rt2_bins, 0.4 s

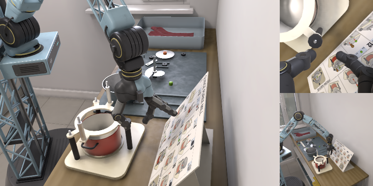R 524 -519 160, 0 0 -100, 97 26 0, 42, tips 0 -34 176, 30 122 160, 0 31 178, -30 125 157. Base. Camera 494 -1171 711, 6 83 -56, 99 -12 -7

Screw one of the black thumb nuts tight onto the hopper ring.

0 109 145 128 128 128 128 185 128 129 128 128 128 128 128 128 128 128 128 128 128 128 128
